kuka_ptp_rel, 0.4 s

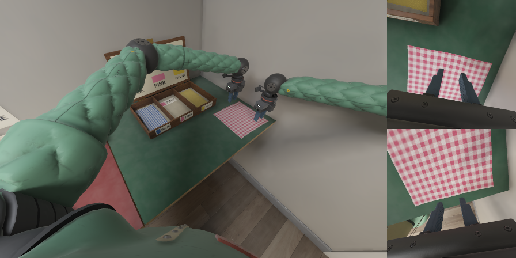R joints 91 46 -103 103 -93 77 -167, 777 -212 906, 0 1 -100, 71 -70 0, 34. L joints 93 13 -107 70 98 -75 103, 920 -59 906, 0 0 -100, 73 -68 0, 34. Torso joints 684. Base. Head 13 48. Camera 144 14 1441, 65 16 -75, 23 -97 -1

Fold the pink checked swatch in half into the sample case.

R: PTP_REL {A1 -0.66, A2 -0.12, A3 -0.18, A4 -0.27, A5 -0.53, A6 -0.55, A7 -0.02}
L: PTP_REL {A1 -0.57, A2 -0.03, A3 -0.08, A4 -0.21, A5 -0.41, A6 0.35, A7 -0.07}
